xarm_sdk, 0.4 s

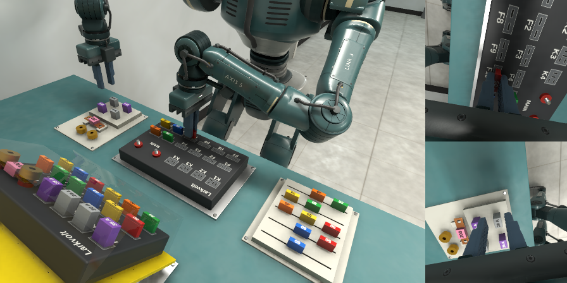R 349 -351 888, 0 0 -100, -100 0 0, 28. L 366 -20 866, 1 0 -100, 100 0 1, 8. Base. Camera 815 303 1265, -68 -39 -61, -54 84 7
right.set_servo_cartesian([348.6, -351.3, 888.5, 179.9, -0.2, -90.1])
right.set_gripper_position(215)
left.set_servo_cartesian([366.3, -20.2, 866.4, 179.6, 0.2, 89.9])
left.set_gripper_position(60)
base.move(0.0, 0.0, 0.0)

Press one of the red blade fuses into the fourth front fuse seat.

right.set_servo_cartesian([348.8, -351.1, 887.8, 179.8, -0.2, -90.1])
left.set_servo_cartesian([367.1, -19.5, 848.8, 179.6, 0.2, 89.9])
left.set_gripper_position(0)
